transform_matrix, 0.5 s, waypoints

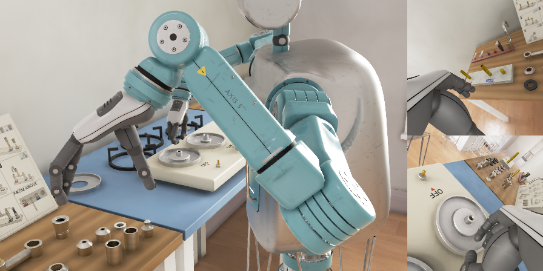R 343 -411 81, -2 -8 -100, 42 91 -9, 10, tips 18 29 106, 18 65 108, 6 43 74. L 389 488 341, 0 0 -100, -97 -25 0, 96, tips 15 12 123, 21 -106 124, 4 -106 125. Base. Camera 250 1107 628, 1 -95 -33, -100 0 -2
right matrix: -0.909 0.416 -0.022 0.343 0.416 0.905 -0.085 -0.411 -0.016 -0.086 -0.996 0.081; gripper: 0.010; thumb: 0.018 0.029 0.106; index: 0.018 0.065 0.108; middle: 0.006 0.043 0.074
left matrix: 0.248 -0.969 0.001 0.389 -0.969 -0.248 -0.002 0.488 0.002 0.000 -1.000 0.341; gripper: 0.096; thumb: 0.015 0.012 0.123; index: 0.021 -0.106 0.124; middle: 0.004 -0.106 0.125
base: 0.000 0.000 0.000

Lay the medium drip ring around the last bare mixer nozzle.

right matrix: -0.525 0.849 -0.063 0.481 0.851 0.522 -0.053 -0.363 -0.012 -0.082 -0.997 0.076; middle: 0.006 0.044 0.074
left matrix: 0.248 -0.969 0.001 0.389 -0.969 -0.248 -0.002 0.488 0.002 0.000 -1.000 0.342
